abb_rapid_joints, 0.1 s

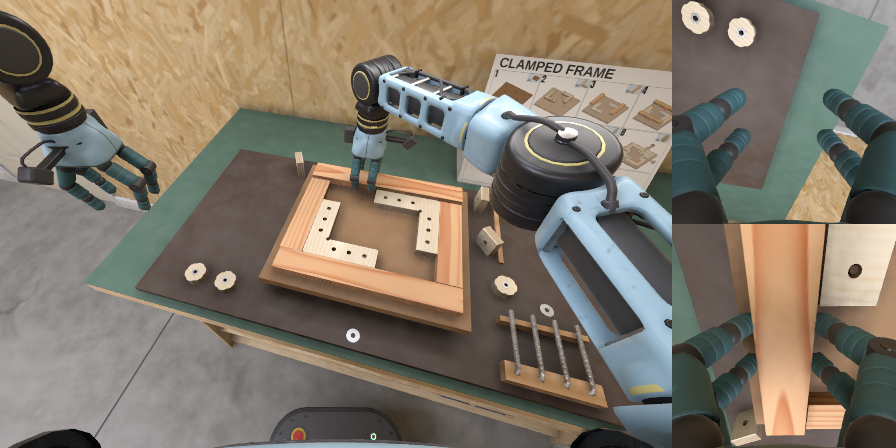R joints 93 2 -103 38 102 -85 -130, 612 -69 84, -1 0 -100, -97 26 0, 39, tips 19 -27 130, 19 28 131, -19 28 131, -19 -27 130. L joints 120 70 -108 104 102 -97 -58, 449 348 196, 0 0 -100, 0 100 0, 57, tips 19 37 131, 19 -36 131, -19 -37 131, -19 36 131. Torso joints 686. Base. Head 0 52. Camera 130 2 528, 61 0 -79, 0 -100 0
T_ROB_R: MoveAbsJ [92.7,2.4,-102.6,38.2,101.5,-84.6,-130.4], vmax, fine, tool0;
T_ROB_R: g_MoveTo 38.6;
T_ROB_R: Set_thumb [18.8,-27.2,130.4];
T_ROB_R: Set_index [18.6,27.5,130.6];
T_ROB_R: Set_middle [-18.6,27.6,130.8];
T_ROB_R: Set_ring [-18.6,-27.1,130.5];
T_ROB_L: MoveAbsJ [119.7,70.4,-108.1,103.9,101.6,-97.2,-57.5], vmax, fine, tool0;
T_ROB_L: g_MoveTo 56.8;
T_ROB_L: Set_thumb [18.6,36.9,131.2];
T_ROB_L: Set_index [18.6,-36.1,130.9];
T_ROB_L: Set_middle [-18.6,-36.6,131.0];
T_ROB_L: Set_ring [-18.6,36.4,130.8];
Set_torso [685.5];
Set_base [0.0,0.0,0.0];
Set_head [0.0,52.0];

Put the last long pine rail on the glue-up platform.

T_ROB_R: MoveAbsJ [92.4,3.0,-102.8,39.7,101.1,-83.9,-129.4], vmax, fine, tool0;
T_ROB_R: g_MoveTo 23.6;
T_ROB_R: Set_thumb [18.8,-9.0,125.2];
T_ROB_R: Set_index [18.6,-3.2,117.8];
T_ROB_R: Set_middle [-18.6,-3.2,117.9];
T_ROB_R: Set_ring [-18.6,3.0,118.5];
T_ROB_L: g_MoveTo 57.4;
T_ROB_L: Set_index [18.6,-36.3,130.9];
T_ROB_L: Set_middle [-18.6,-37.3,131.0];
Set_base [0.0,-0.1,0.0];
